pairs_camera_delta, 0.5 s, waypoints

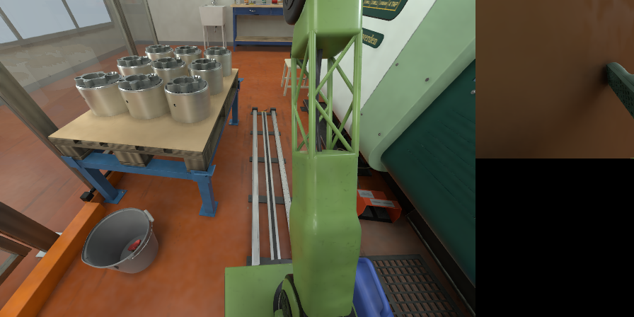R -4 -810 486, -52 -61 -60, -85 41 33, 104. Base. Head -3 44. Camera 1089, 0 -72 -69

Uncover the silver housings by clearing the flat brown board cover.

position x=+29 y=-9 z=-134 rotation rx=+0.1 ry=-7.3 rz=-4.6 | base forward=+0 left=+0 turn_left=+0.0 | head pan=+0.1 tilt=+0.0
